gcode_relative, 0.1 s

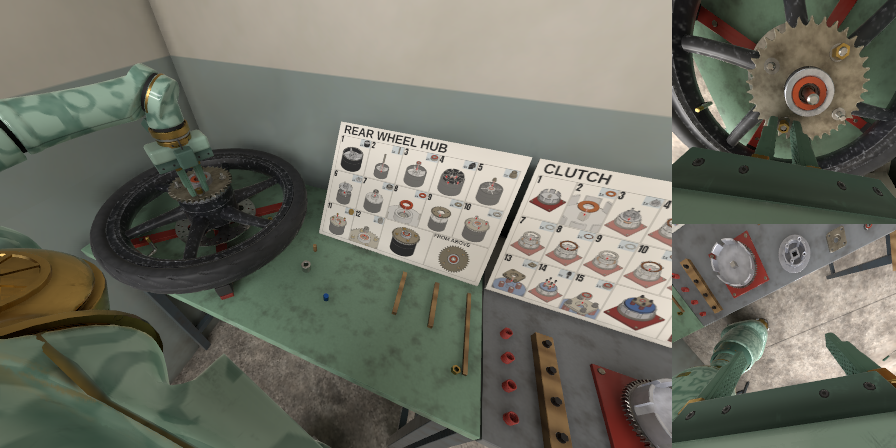R 313 -477 341, 1 1 -100, 1 -100 -1, 110. L 360 592 168, 0 0 -100, 97 -23 0, 19. Base. Head 35 45. Camera 151 47 530, 58 41 -71, 57 -82 0

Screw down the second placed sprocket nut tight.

T2 G91 G1 X0.4 Y0.0 Z0.2 A0.0 B-0.1 C12.9 S19.1
